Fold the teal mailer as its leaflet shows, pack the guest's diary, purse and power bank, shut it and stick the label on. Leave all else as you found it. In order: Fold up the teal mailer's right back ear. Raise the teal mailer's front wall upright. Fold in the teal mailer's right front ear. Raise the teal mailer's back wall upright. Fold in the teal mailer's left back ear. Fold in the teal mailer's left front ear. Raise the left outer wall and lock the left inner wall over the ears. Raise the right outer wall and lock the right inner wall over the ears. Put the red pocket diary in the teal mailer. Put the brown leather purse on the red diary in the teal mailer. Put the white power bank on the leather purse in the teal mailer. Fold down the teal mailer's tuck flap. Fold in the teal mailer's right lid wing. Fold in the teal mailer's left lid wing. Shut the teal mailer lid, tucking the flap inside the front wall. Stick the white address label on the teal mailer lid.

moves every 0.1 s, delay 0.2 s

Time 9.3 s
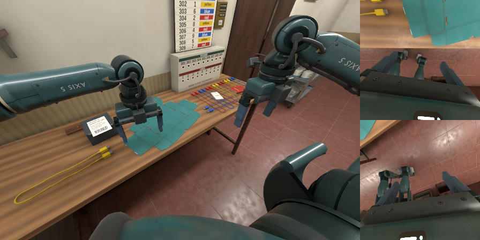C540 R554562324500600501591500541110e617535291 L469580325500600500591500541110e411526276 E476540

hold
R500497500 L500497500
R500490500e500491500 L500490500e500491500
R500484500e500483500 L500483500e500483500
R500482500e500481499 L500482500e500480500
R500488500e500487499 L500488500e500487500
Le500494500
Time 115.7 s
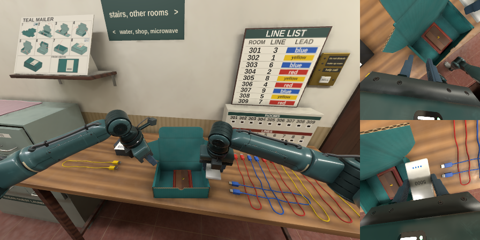C527 R525603340505596527599499486056e590560297 L472591344534590527545509411031e392559287 E500527

R445497494498491501500 L481492500502519501500
R458498495498493501500 L481492500501520501500
R480499497 L481492500501520501500
L486493500502515500500
L493497499501507500500
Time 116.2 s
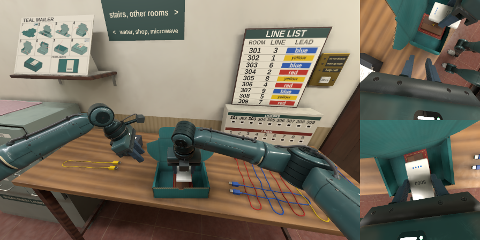C527 R499603337500597524600500500056e572560303 L462587344541590516510513401030e387557284 E500527

hold
hold
hold
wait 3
R500512512501500500490
R501525523502500500500
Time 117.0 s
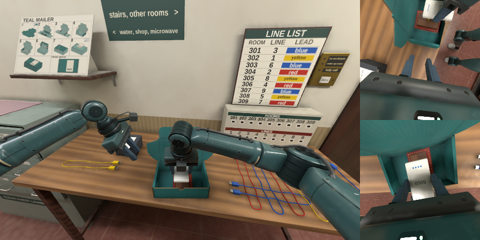C527 R499603337500597524600500500056e572560303 L459586344542590513501514401030e387556283 E500527

R501532518505500500500
R500531508509500500500e502512497
R499525502509500500500
R500517501507500500517
R500508501
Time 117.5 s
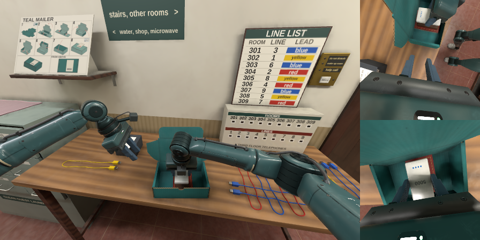C527 R499616344500594533600500499055e571566302 L459585344542590513501514401030e387556283 E500527

R500502500
hold
R500497499
R500479496
R501459493500499500500
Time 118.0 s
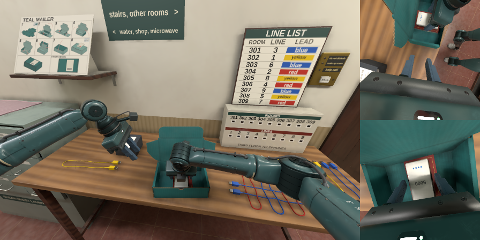C527 R499619344500593537600500499072e572567302 L459585344542590513501514401030e387556283 E500527

R506455496501493500500
R511462501501487500460
R514472505501484501460
R515479506501483501460e526487494
R516483507501482501467
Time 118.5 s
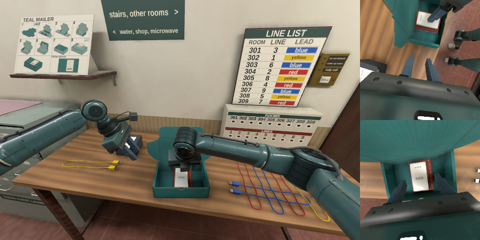C527 R502600343495592538599500512068e579559302 L459585344542590513501514401030e387556283 E500527

R516484508501482501500
R515484508501482501500
R515484507501482501500
R516484507501482501500
R516484507501482501500
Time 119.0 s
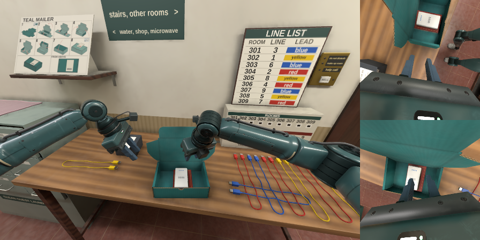C527 R511591347480591536589502545031e592554297 L459585344542590513501514401030e387556283 E500527

R515484507502482501500
R516484506502482501500
R516484506501482501500
R516485507501482501500
R516489507502482501500
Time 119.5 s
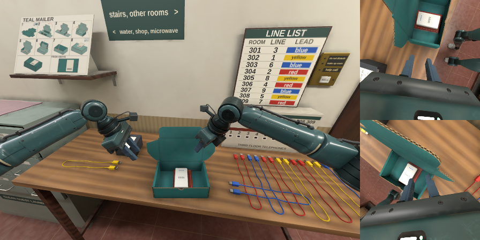C527 R520582350466590529569502572031e599552293 L459585344542590513501514401030e387556283 E500527

R516491506502482501500
R517494506501482500500
R517496506501482500500 L503498501500500500470
R516500506502482501500 L518490505501500502500
R517503506502482501500e502498499 L534481509502500504500
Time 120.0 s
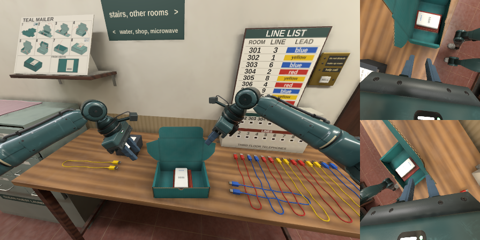C527 R528577354457588518541501591031e602552291 L459585344542590513501514401030e387556283 E500527

R518506506501482501500e500499500 L542477511502499504500
R516507506501483501500 L542477510501499504500
R508515505501485500500 L541477510502499504500
R501523504501488500500 L542477511502500504500e539478523
R493527502501493500500 L542476511502500504500
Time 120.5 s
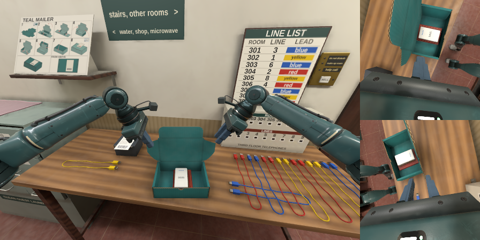C527 R537579357450587505509499600031e601553292 L478575349536592515501516401000e404549297 E500527

R488525501501498500470 L542476511502499504500
R490515500 L542476512502499504500
R496505500 L539478515502500504500
L527486527500500502500
L513495537498500500500
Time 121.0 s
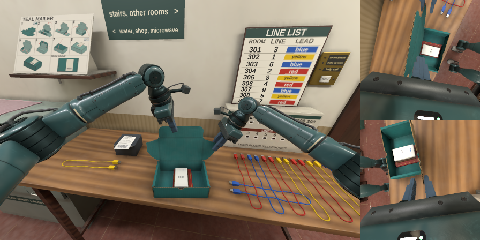C527 R533589358450586502501498600013e599557293 L501561354529594518500519402000e429536306 E500527

L503500528498500500500
hold
hold
hold
hold
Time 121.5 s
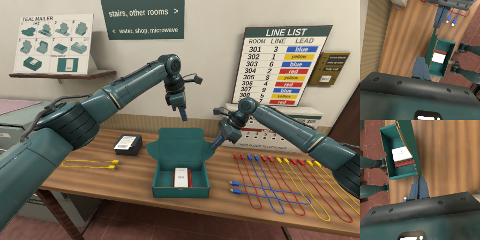C527 R533589358450586502501498600002e599557293 L506559366527595516499517401000e442533306 E500527

hold
hold
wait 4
L500515492499500500500
L500528483497500500500
L499528473e476518501
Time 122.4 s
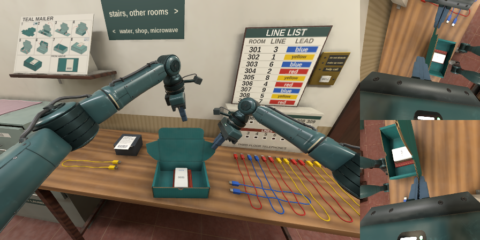C527 R533589358450586502501498600002e599557293 L506560365527595516499517401000e440535306 E500527

L500522468498500500500e475513499
L500527473
L500539484
L500543500497500500500
L500538511496500500500
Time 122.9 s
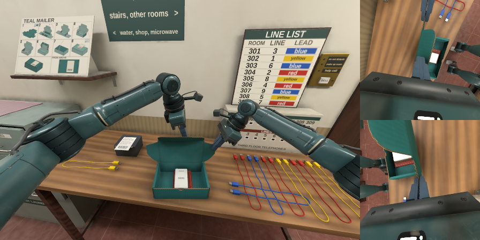C527 R533591358450586503501497600002e599558293 L506575352527595514499514401000e429545307 E500527

L500525510
L499514502
L497492489
L493478477499499500530
L478477480499499499500
